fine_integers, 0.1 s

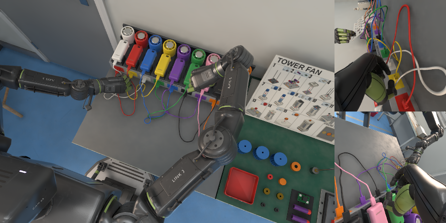R 555 -271 158, 14 11 -98, -63 78 0, 7, tips 17 31 107, 18 63 108, 7 43 74, -10 41 66, -21 39 59. L 536 57 51, 83 0 -56, 0 100 0, 5, tips 17 -33 107, 18 -61 108, 7 -43 74, -10 -40 66, -22 -39 60. Base. Camera 174 -274 951, 30 10 -95, 34 -94 1
55546,-27067,15799,-9931,28015,899,723,1744,3090,10651,1774,6280,10778,659,4345,7362,-1016,4059,6578,-2109,3859,5947,53613,5654,5113,47,21665,-29,484,1730,-3254,10652,1790,-6127,10799,668,-4349,7368,-985,-4020,6619,-2153,-3888,5976,0,0,0

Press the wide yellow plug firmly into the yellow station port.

55544,-27056,15784,-9932,28019,896,750,1735,3023,10709,1731,6285,10765,656,4355,7382,-1024,4070,6557,-2132,3879,5922,54448,5057,4595,62,21614,0,533,1699,-3177,10679,1773,-6181,10793,666,-4358,7387,-988,-4027,6637,-2137,-3887,5961,7,2,1
